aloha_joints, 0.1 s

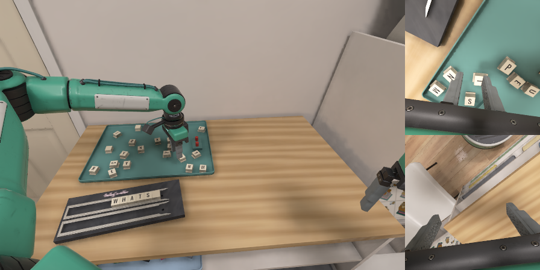R joints 107 52 -89 123 -73 97 -108, 454 -211 231, 0 0 -100, 0 100 0, 110. L joints 107 58 -116 104 96 -76 10, 570 343 74, 0 0 -100, 56 83 0, 32. Torso joints 592. Base. Head 25 38. Camera 134 37 556, 72 33 -61, 42 -91 0
[1.862, 1.004, -2.025, 1.816, 1.676, -1.335, 0.172, 0.29, 1.876, 0.913, -1.545, 2.148, -1.269, 1.690, -1.886, 1.00, 0.592, 0.000, 0.000, 0.000, 0.435, 0.655]

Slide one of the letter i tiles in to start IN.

[1.838, 0.952, -2.017, 1.714, 1.688, -1.324, 0.183, 0.29, 1.877, 0.914, -1.544, 2.149, -1.267, 1.691, -1.885, 1.00, 0.591, 0.000, 0.000, 0.000, 0.433, 0.655]
